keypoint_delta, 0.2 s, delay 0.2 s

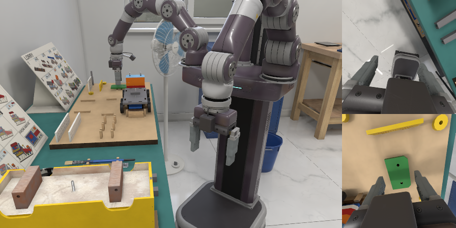R -292 414 1428, 0 100 0, -12 0 99, 70. L 110 358 583, 0 100 0, -79 0 62, 94. Base. Camera 483, 0 40 92, 100 -1 0

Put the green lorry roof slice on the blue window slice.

R500501499499501502499500502 L501500500499500499499500499 B500500500
